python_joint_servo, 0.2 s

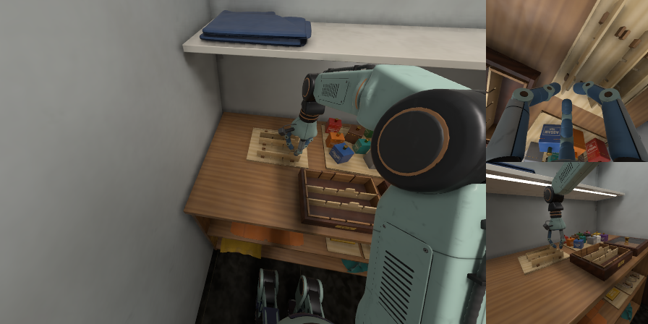R joints -9 24 78 -2 66 11, 541 81 89, -1 0 -100, 100 -2 -1, 24, tips 0 -20 147, 17 10 146, -17 10 147. Torso joints 122. Base. Camera 64 222 565, 62 10 -78, 16 -99 0
arm.servo_j([-0.154, 0.424, 1.360, -0.036, 1.156, 0.186])
arm.gripper.move(0.024)
arm.move_thumb(0.000, -0.020, 0.147)
arm.move_index(0.017, 0.010, 0.146)
arm.move_middle(-0.017, 0.010, 0.147)
torso.move(0.122)
base.move(0.000, 0.000, 0.000)

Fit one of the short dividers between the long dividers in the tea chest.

arm.servo_j([-0.167, 0.446, 1.332, -0.036, 1.159, 0.198])
arm.move_thumb(0.000, -0.021, 0.147)
arm.move_index(0.018, 0.010, 0.147)
arm.move_middle(-0.017, 0.010, 0.146)
